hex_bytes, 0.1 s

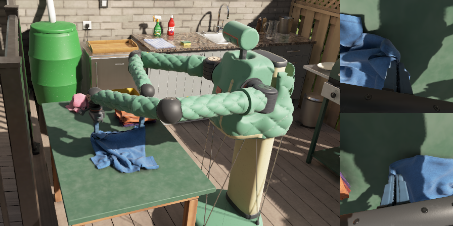R -104 960 1799, -13 99 -7, 41 -1 -91, 3. L -341 953 1691, 0 100 0, -47 0 88, 3. Base. Camera 1856, 3 44 90, 100 -7 0

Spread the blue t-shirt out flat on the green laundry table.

800800800800800800F1D800800800802800831FD9800800800
